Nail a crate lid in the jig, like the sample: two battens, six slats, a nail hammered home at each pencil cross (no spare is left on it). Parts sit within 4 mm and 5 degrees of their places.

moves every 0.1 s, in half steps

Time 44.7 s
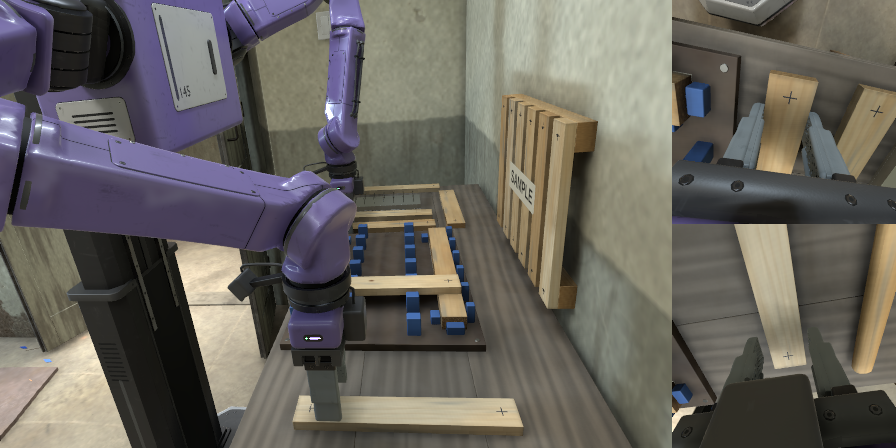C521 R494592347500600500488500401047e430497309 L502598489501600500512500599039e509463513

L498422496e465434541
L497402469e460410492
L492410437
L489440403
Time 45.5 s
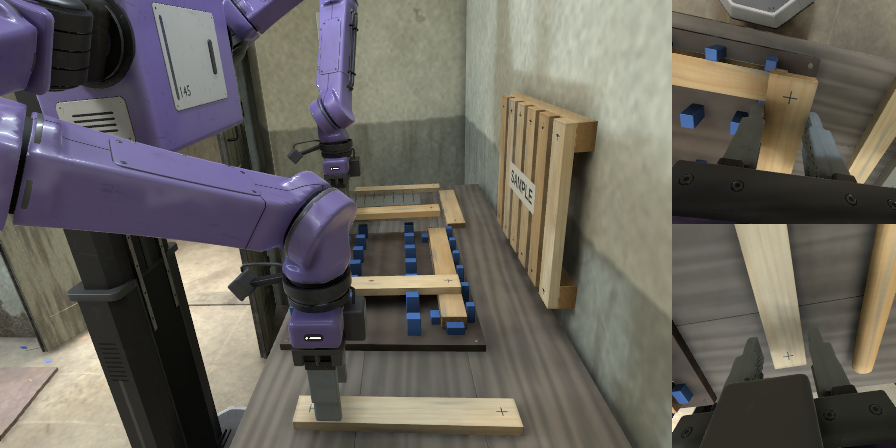C521 R494592347500600500488500401047e430497309 L500582466500600501513499599039e505452504

L485500362
L487498363
L487498363
L487498363e497534416
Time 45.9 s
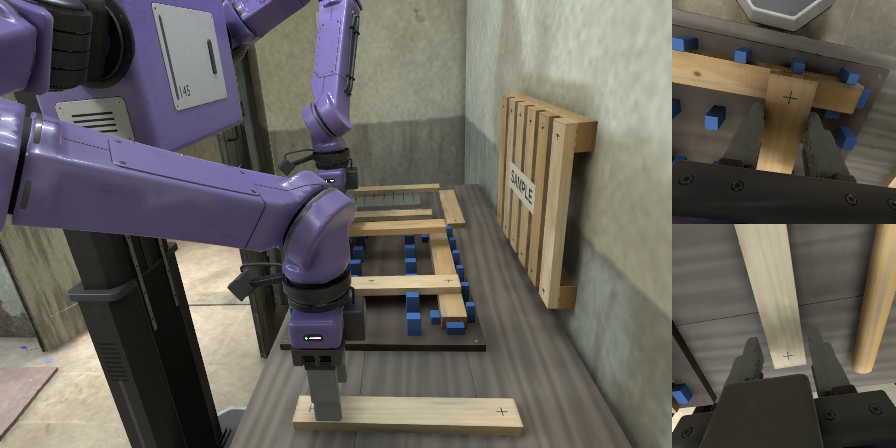C521 R494592347500600500488500401047e430497309 L498582445501600501513499599039e507457491

L488502366498502499500
L488518376
L488534393
L494534428
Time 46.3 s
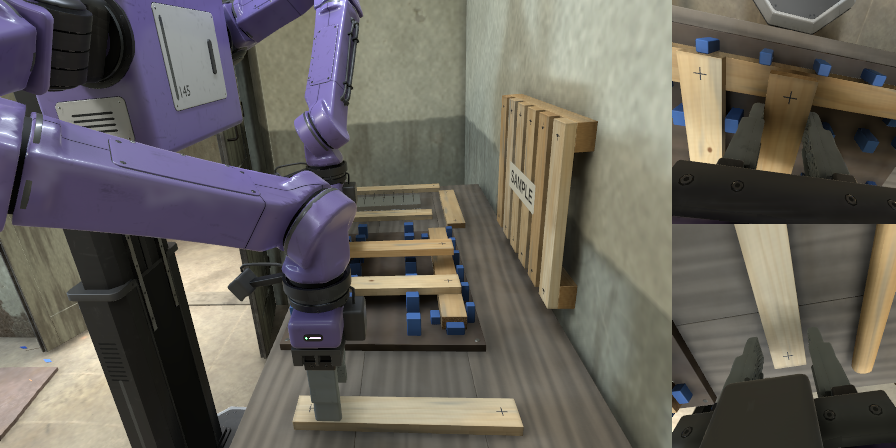C521 R494592347500600500488500401047e430497309 L496584425501600501514499599039e506464477

L497522462
hold
hold
hold
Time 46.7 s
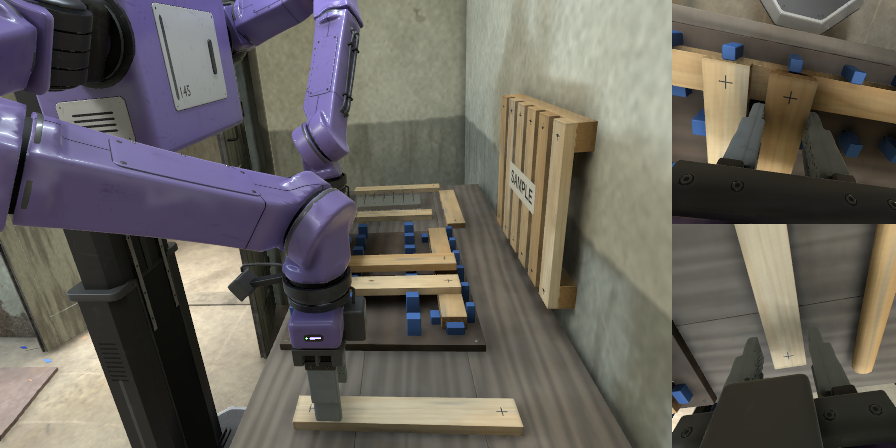C521 R494592347500600500488500401047e430497309 L496586420501600500514500599039e505468474

hold
hold
L502500501
L502504501
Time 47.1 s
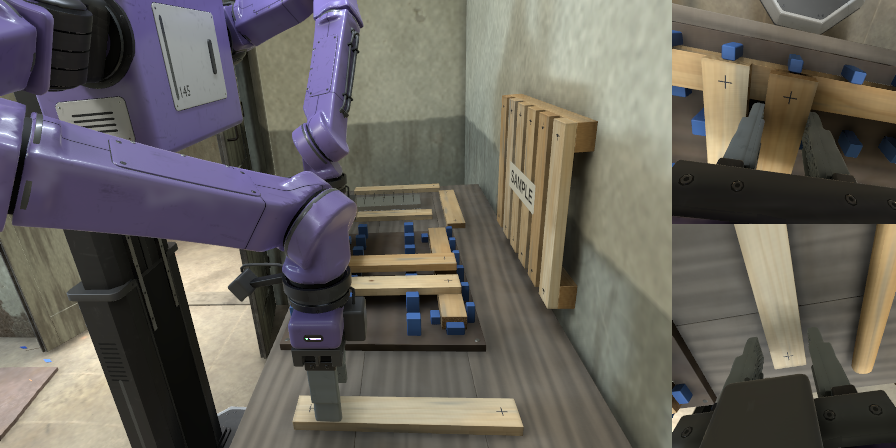C521 R494592347500600500488500401047e430497309 L496587420501600500514500599039e505468474

L502514501
L502522501
L502520501
hold
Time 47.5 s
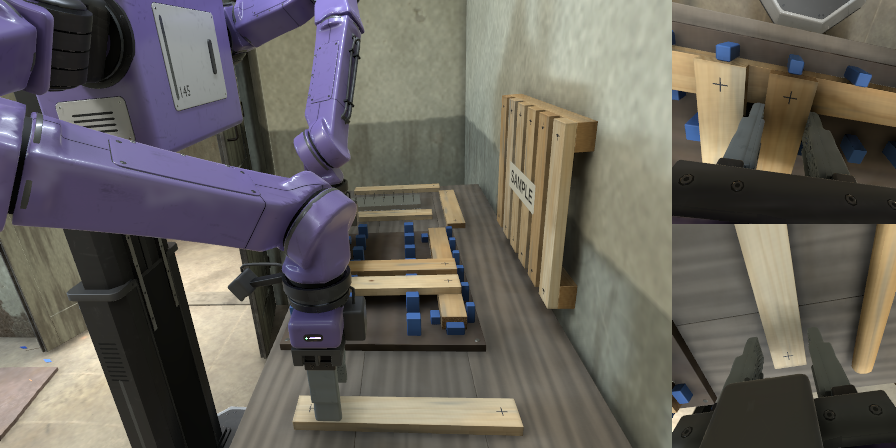C521 R494592347500600500488500401047e430497309 L496589420501600500514500599039e506470473

hold
hold
R500526500 L499502502500498500510
R500546500e511524505 L500498500500500500508
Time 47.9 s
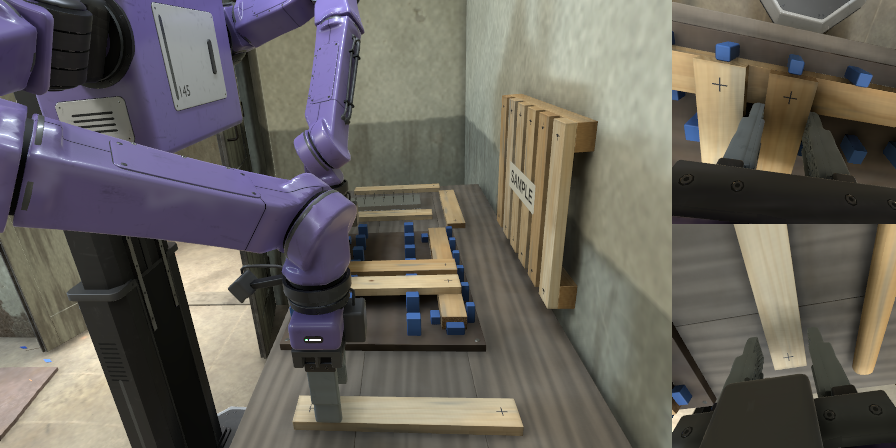C521 R494593347500600500488500401047e430498310 L496589420501600500514500599039e506470473

R500548500e511524505 L500472500
R502530501500500500460e509516504 L502446508500500500509
R499510502500500500460 L505444547
R499504502500500500461 L506462594e504440565
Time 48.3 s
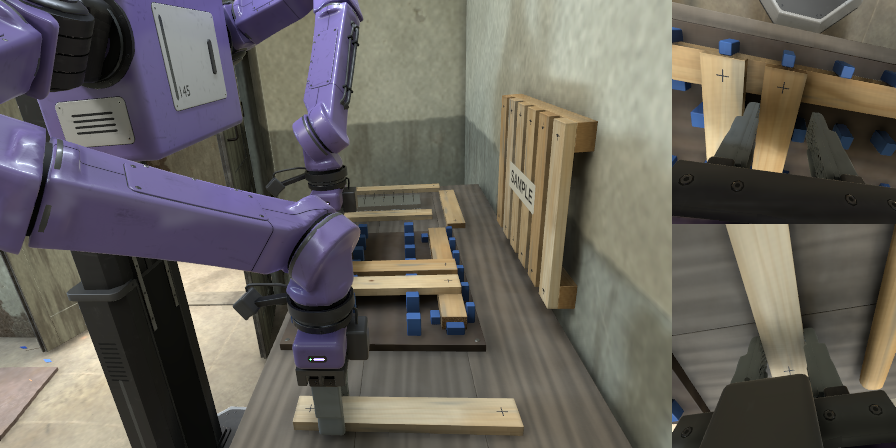C521 R494598347500600500488500401040e432500310 L496583423501600500514500599048e506466476

L510484630e505444581
L512492646500502500500e504448587
L511496650e500454592
L513496652e496458594
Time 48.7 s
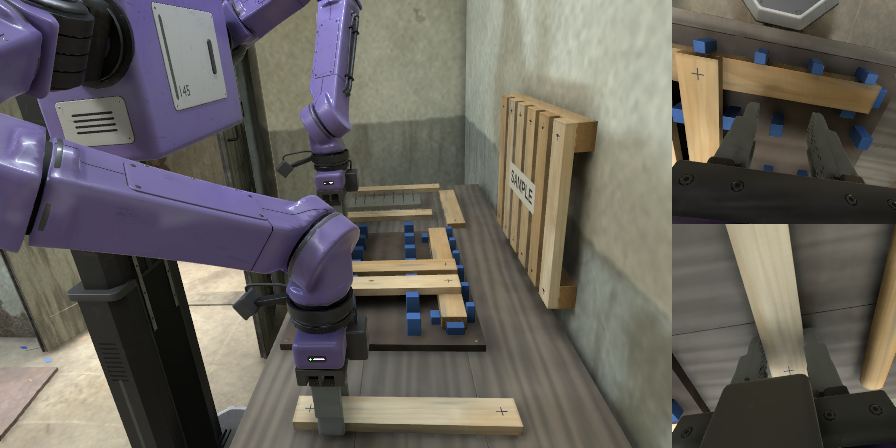C521 R494598347500600500488500401039e432500310 L498581446501600500514500599048e506457489

L512496653e491460595
L512496653e486462595
L512496653502502501500
L510498652
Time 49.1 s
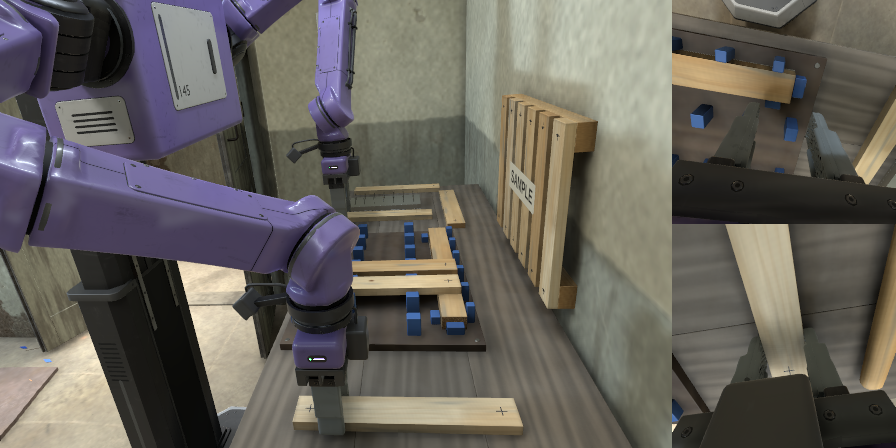C521 R494598347500600500488500401039e432500310 L500581470501600499515500599048e505451505

L511498650
L511498650
L513500652
L512510646502502501500
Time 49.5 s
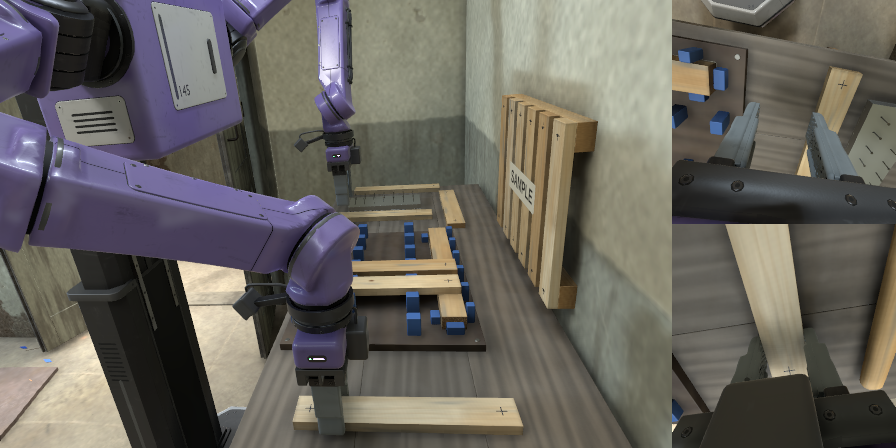C521 R494598347500600500488500401039e432500310 L502580493501600499515501599048e500446519

L511544622
L508576591
L506574555
L504548529
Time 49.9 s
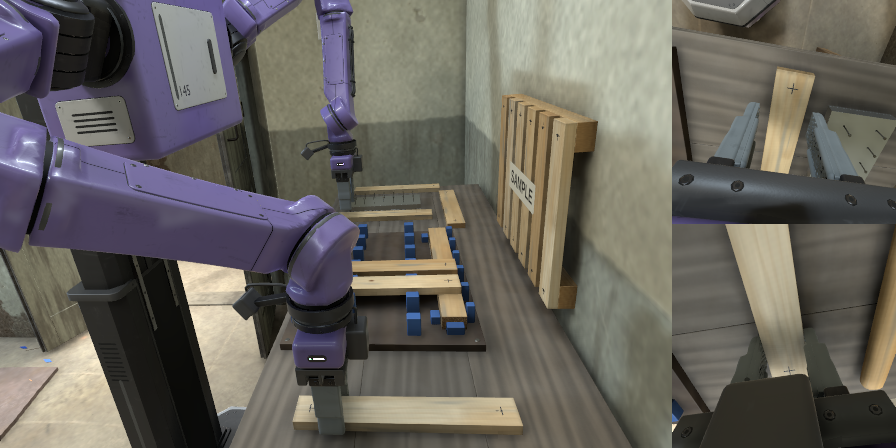C521 R494598347500600500488500401039e432500310 L503590507500600500516500599048e500453529

L502520511501500498500
hold
hold
hold
hold
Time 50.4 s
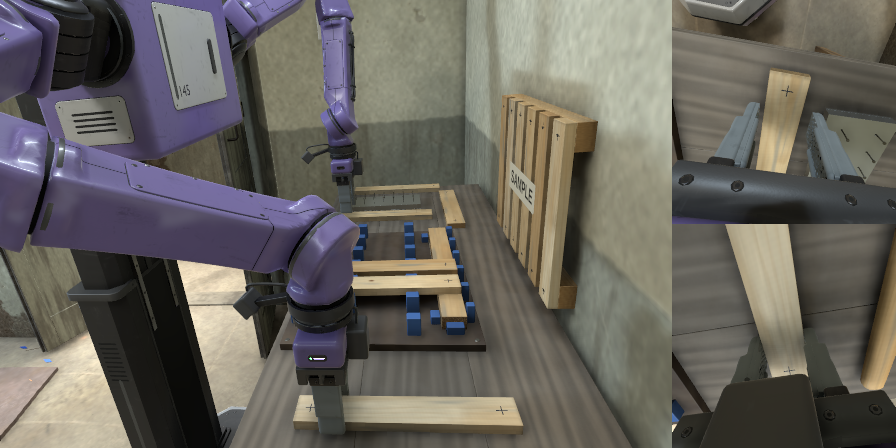C521 R494598347500600500488500401039e432500310 L503592508501600500516500599048e501456531

R498464499
R498426503
R499400523
R496404553
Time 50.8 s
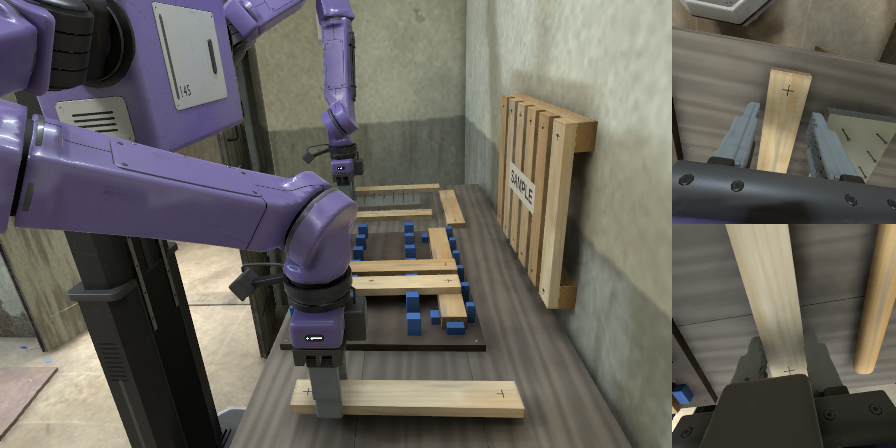C521 R494590348500600500488500401039e429497309 L503592508501600500516500599048e501456531

R495434586500502500500
R495464610e543518508
R496486623e565530515
R494496629e573540521
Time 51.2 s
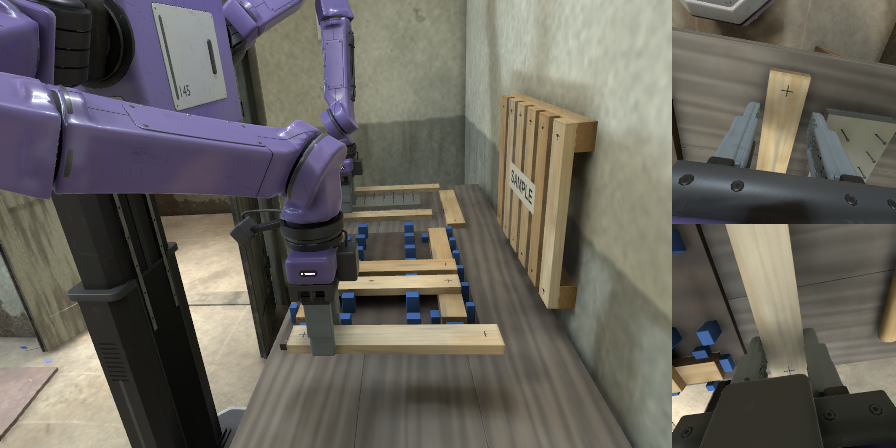C521 R493581363500600500487500401039e434498310 L503592508501600500516500599048e501456531

R493498631
R491502630
R492518618
R495534600501502498500
